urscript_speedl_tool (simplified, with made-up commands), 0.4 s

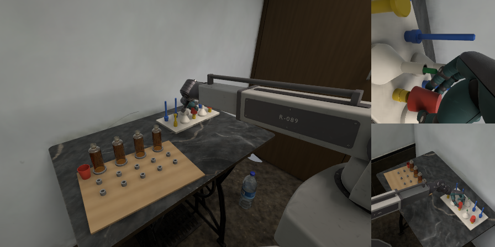R 48 417 945, 54 73 42, -65 4 76, 29, tips 15 24 122, 23 69 123, 6 66 123, -8 30 71, -17 31 64. Base. Camera 499, 1 48 88, 100 -1 0

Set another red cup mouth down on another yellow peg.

speedl(in_tool([0.007, 0.000, 0.004, 0.00, 0.04, 0.00]), a=5)
rq_move(216)
set_thumb([-0.002, -0.003, 0.000])
set_index([0.000, 0.000, 0.000])
set_middle([0.000, 0.003, 0.002])
set_ring([0.000, 0.000, 0.000])
set_little([0.000, 0.000, 0.000])
set_base([0.000, 0.000, 0.000])
